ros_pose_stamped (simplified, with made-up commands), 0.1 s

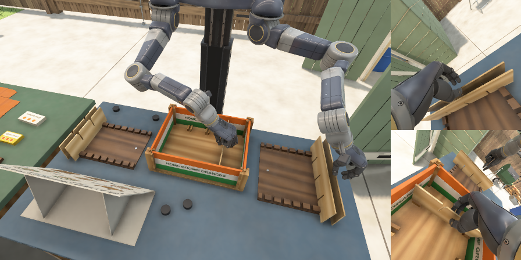R 458 144 85, 1 1 -100, -7 100 1, 16, tips 15 31 124, 24 62 125, 6 62 125, -10 40 65, -21 39 59. L 520 552 119, 0 0 -100, -1 -100 0, 13, tips 15 -33 124, 23 -60 125, 6 -61 125, -10 -40 66, -21 -39 59. Base. Camera 1024 159 749, -67 -16 -73, -24 97 1
right_pose: {position: {x: 0.4581, y: 0.1444, z: 0.0848}, orientation: {x: -0.033, y: 0.999, z: 0.006, w: 0.005}}
right_gripper: {position: 0.0162}
right_thumb: {thumb_x: 0.0146, thumb_y: 0.0312, thumb_z: 0.1241}
right_index: {index_x: 0.0239, index_y: 0.0625, index_z: 0.1249}
right_middle: {middle_x: 0.0061, middle_y: 0.0624, middle_z: 0.1252}
right_ring: {ring_x: -0.0100, ring_y: 0.0401, ring_z: 0.0651}
right_little: {little_x: -0.0210, little_y: 0.0386, little_z: 0.0592}
left_pose: {position: {x: 0.5198, y: 0.5518, z: 0.1189}, orientation: {x: -1.000, y: 0.004, z: -0.001, w: 0.000}}
left_gripper: {position: 0.0130}
left_thumb: {thumb_x: 0.0149, thumb_y: -0.0328, thumb_z: 0.1243}
left_index: {index_x: 0.0234, index_y: -0.0604, index_z: 0.1251}
left_middle: {middle_x: 0.0062, middle_y: -0.0612, middle_z: 0.1253}
left_ring: {ring_x: -0.0103, ring_y: -0.0401, ring_z: 0.0658}
left_little: {little_x: -0.0213, little_y: -0.0393, little_z: 0.0592}
base: {forward: 0.0000, left: 0.0000, turn_left: 0.000}

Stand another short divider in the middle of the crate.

right_pose: {position: {x: 0.4580, y: 0.1446, z: 0.0894}, orientation: {x: -0.033, y: 0.999, z: 0.005, w: 0.005}}
right_gripper: {position: 0.0159}
right_thumb: {thumb_x: 0.0146, thumb_y: 0.0308, thumb_z: 0.1242}
right_index: {index_x: 0.0235, index_y: 0.0623, index_z: 0.1249}
right_middle: {middle_x: 0.0060, middle_y: 0.0622, middle_z: 0.1252}
right_ring: {ring_x: -0.0101, ring_y: 0.0400, ring_z: 0.0651}
right_little: {little_x: -0.0207, little_y: 0.0387, little_z: 0.0594}
left_pose: {position: {x: 0.5198, y: 0.5519, z: 0.1188}, orientation: {x: -1.000, y: 0.004, z: -0.001, w: 0.001}}
left_thumb: {thumb_x: 0.0153, thumb_y: -0.0330, thumb_z: 0.1243}
left_index: {index_x: 0.0235, index_y: -0.0603, index_z: 0.1251}
left_middle: {middle_x: 0.0062, middle_y: -0.0610, middle_z: 0.1248}
left_ring: {ring_x: -0.0104, ring_y: -0.0402, ring_z: 0.0655}
left_little: {little_x: -0.0216, little_y: -0.0393, little_z: 0.0585}
base: {forward: 0.0002, left: 0.0000, turn_left: 0.000}
